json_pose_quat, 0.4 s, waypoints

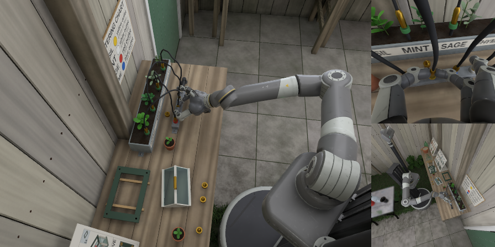R 709 -6 57, 73 36 -58, 41 -91 -5, 6, tips 0 -17 157, 30 94 176, 0 13 160, -30 98 175. Base. Camera 164 471 1150, 36 -35 -87, -73 -68 -3
{"arm": {"position": [0.709, -0.006, 0.057], "rotation": [0.117, -0.871, -0.177, -0.443], "gripper": 0.006, "thumb": [0.000, -0.017, 0.157], "index": [0.030, 0.094, 0.176], "middle": [0.000, 0.013, 0.160], "ring": [-0.030, 0.098, 0.175]}, "base": [0.000, 0.000, 0.000]}

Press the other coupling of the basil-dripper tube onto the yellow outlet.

{"arm": {"position": [0.711, -0.005, 0.039], "rotation": [0.103, -0.872, -0.184, -0.443], "gripper": 0.000, "thumb": [0.000, 0.003, 0.145], "index": [0.030, 0.094, 0.177], "middle": [0.000, -0.019, 0.138], "ring": [-0.030, 0.095, 0.176]}}
